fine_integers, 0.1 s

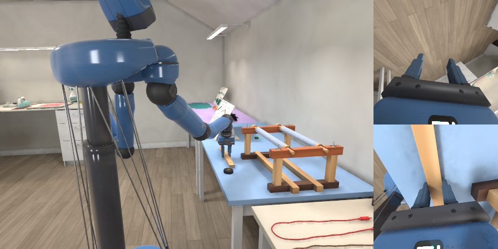R 633 30 837, -1 0 -100, 87 -50 -1, 31. L -8 583 969, -12 51 -85, -54 69 49, 60. Base. Camera -333 -1016 1371, 53 82 -23, 83 -55 -3
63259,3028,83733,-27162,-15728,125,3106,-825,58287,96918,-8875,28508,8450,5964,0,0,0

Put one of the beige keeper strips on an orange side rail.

63275,3037,86200,-27154,-15728,116,0,-839,58281,96922,-8875,28505,8450,5964,-19,-5,-1
